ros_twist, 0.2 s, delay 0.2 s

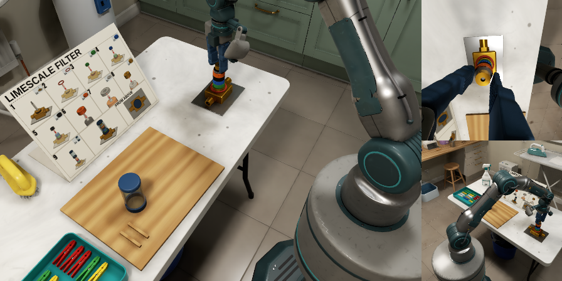R 639 -60 141, -5 1 -100, -100 4 6, 35. Base. Camera -48 597 876, 49 -43 -76, -66 -75 0

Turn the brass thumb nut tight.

twist: {linear: {x: 0.019, y: -0.030, z: -0.003}, angular: {x: 0.00, y: -0.05, z: 2.15}}
gripper: {position: 0.035}
cmd_vel: {linear: {x: 0.000, y: 0.000}, angular: {z: 0.00}}
